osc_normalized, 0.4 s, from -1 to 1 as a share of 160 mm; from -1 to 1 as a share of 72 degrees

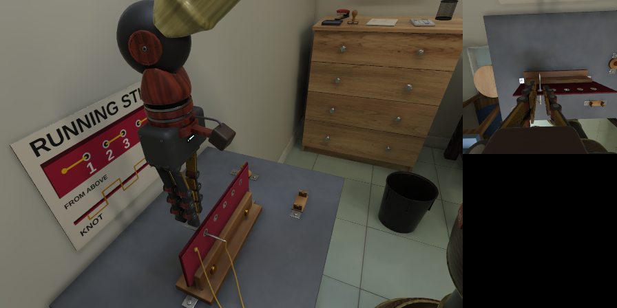R 643 356 167, -1 0 -100, 10 -99 0, 16. Camera 394 588 506, 46 -68 -57, -85 -53 -6

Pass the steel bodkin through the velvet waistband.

[0.080, 0.010, -0.147, 0.000, 0.000, 0.000, 0.76]
